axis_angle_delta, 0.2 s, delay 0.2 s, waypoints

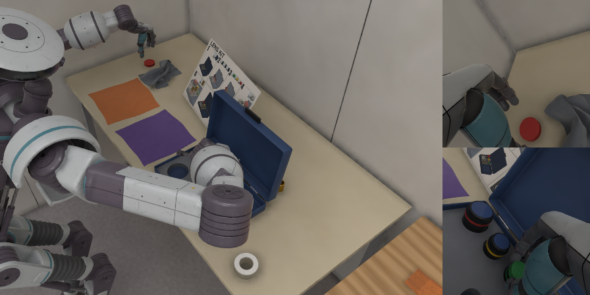R 599 -246 52, 6 -3 -100, 91 42 5, 26, tips 21 35 153, 30 80 154, 5 82 154. L 796 545 109, 0 1 -100, -87 -50 0, 76, tips 21 -10 153, 30 -106 155, 6 -106 154. Base. Camera -86 -1047 1263, 46 53 -72, 77 -64 2

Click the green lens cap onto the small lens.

right position: 0.0 0.0 -0.8; rotation: -0.09 0.99 0.04 0.2; gripper: 1.1; thumb: 0.2 2.3 -0.7; index: 0.0 -1.3 -0.4; middle: 0.1 -0.8 -0.3
left position: 0.0 0.0 0.0; rotation: 0.25 -0.33 -0.91 0.5; gripper: 7.7; thumb: 0.0 0.0 0.0; index: 0.0 0.0 0.0; middle: 0.0 0.0 0.0
base: 0.0 0.0 0.0
